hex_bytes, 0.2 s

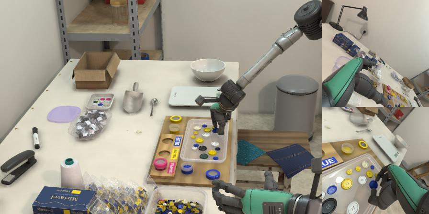R 161 885 1522, 0 100 -1, -19 1 98, 12, tips 18 27 107, 18 64 108, 6 43 69, -10 40 61, -21 40 56. L 149 638 885, -23 19 96, 97 -3 24, 96, tips 15 12 123, 21 -106 124, 4 -106 125, -13 -107 122, -28 -104 102. Camera 912, -2 46 89, 100 4 0

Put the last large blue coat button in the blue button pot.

8AA73372A800800800FFF8008008007FA7F07F78008007E98017FF7EF7FF80D7F7800800800800800800000800800800800800800800800800800800800800800800
